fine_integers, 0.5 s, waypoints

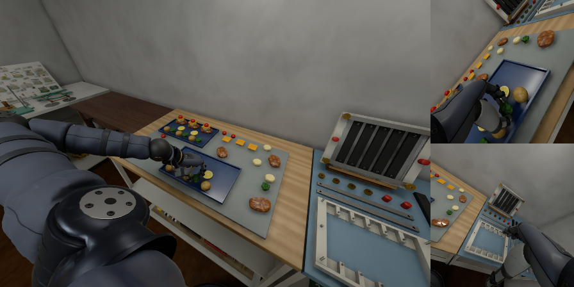R 334 -152 369, 0 0 -100, 100 0 0, 96, tips 15 -12 123, 21 106 124, 4 106 125, -13 107 122, -28 104 102. L 359 375 56, 0 0 -100, -97 24 0, 29, tips 16 -23 124, 24 -67 125, 7 -68 125, -10 -42 61, -22 -41 55. Base. Camera 115 56 560, 59 50 -63, 65 -76 0
33415,-15234,36911,-22215,-22209,3,9600,1495,-1205,12306,2111,10566,12424,395,10633,12532,-1254,10669,12162,-2815,10436,10223,35923,37504,5603,19325,-24768,47,2879,1608,-2348,12440,2444,-6666,12545,658,-6789,12544,-1015,-4159,6054,-2174,-4050,5536,0,0,0

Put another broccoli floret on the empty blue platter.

33438,-15226,36911,-22215,-22209,5,9600,1492,-1200,12307,2113,10562,12425,393,10631,12533,-1256,10666,12164,-2816,10434,10224,35867,37469,4404,19332,-24760,39,1401,1692,-3059,12326,2384,-6272,12457,646,-6483,12459,-1023,-4176,6026,-2142,-4049,5537,6,1,-1
